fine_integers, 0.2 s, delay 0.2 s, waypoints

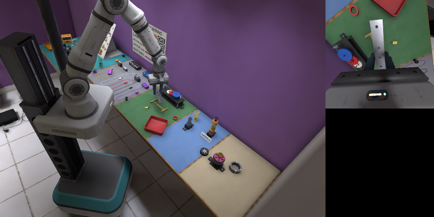R 418 252 116, 0 0 -100, -91 -41 0, 27. Base. Camera 527 -692 853, -5 74 -67, 99 13 7
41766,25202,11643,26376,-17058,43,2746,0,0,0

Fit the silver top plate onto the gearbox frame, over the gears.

43102,26413,12101,20887,-23521,89,2112,7,0,0
